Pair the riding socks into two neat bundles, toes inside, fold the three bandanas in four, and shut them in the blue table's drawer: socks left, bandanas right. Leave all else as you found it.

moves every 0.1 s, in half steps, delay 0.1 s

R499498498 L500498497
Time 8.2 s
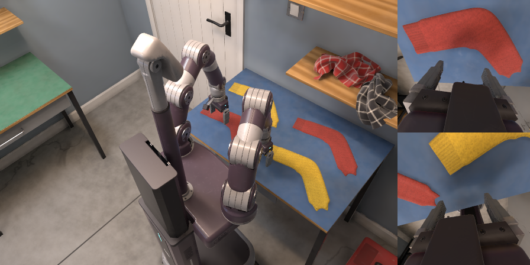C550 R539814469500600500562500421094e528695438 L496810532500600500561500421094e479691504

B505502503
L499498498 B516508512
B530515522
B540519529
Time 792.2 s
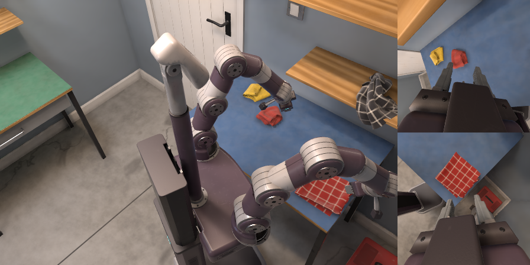C550 R614772401500588547598492515050e559679370 L570765506526581553515551415050e508670461

R496498500502502501500 L518486482515528510500
L523486483515530510500
L525486482516530508500
L525484482516530508500
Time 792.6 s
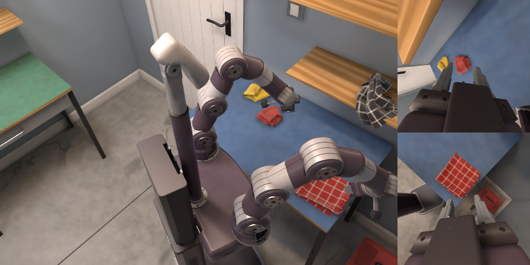C550 R614772401500588547599492514050e559679370 L576763502532577556492561421050e509670459

L525482482516530508500
L526484480519528507500
L529484479519528507500
L532484478517530507500
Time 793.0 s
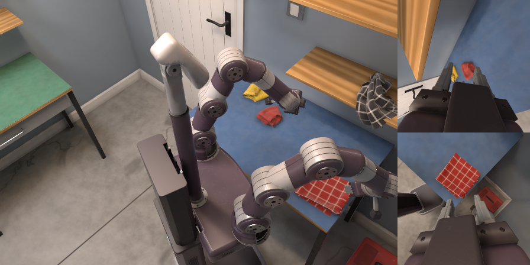C550 R614772401500588547599492514050e559679370 L582759498539571558472570434050e510671457

L532482478517530507500
L530482477517528507500
L531482475519528507500
L534482475520528506500
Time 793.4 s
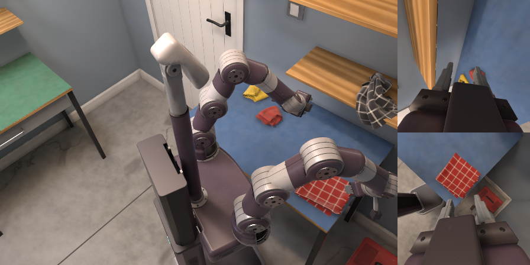C550 R614772401500588547599492515050e559679370 L589756493547566558454575452050e511671455

L535484471520530506500
L535484471520528506500
L535484471518528505500
L535484471518528505500
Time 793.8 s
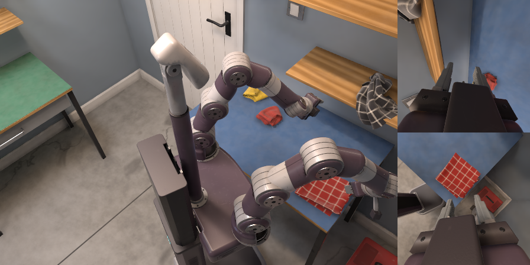C550 R614772401500588547599492514050e559679370 L598753487556560556443578474050e513672453

L536484469521528504500
L535484467521528504500
L536486465521528504500
L537486463521528504500
